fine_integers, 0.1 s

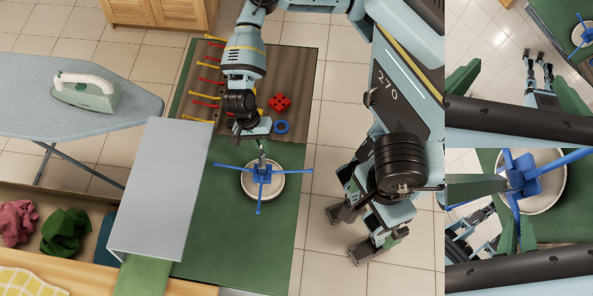R 439 -105 116, -19 35 -92, 76 -54 -37, 7. L 401 312 519, 0 0 -100, 0 -100 0, 110. Base. Camera 698 519 1323, -10 -49 -87, -93 37 -10
43853,-10532,11629,-24442,-12151,237,719,40094,31228,51880,-31412,9,16,11000,0,0,0

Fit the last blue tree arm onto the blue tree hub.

43926,-10586,11333,-24507,-12195,184,19,40121,31239,51881,-31414,8,15,11000,-3,10,-2
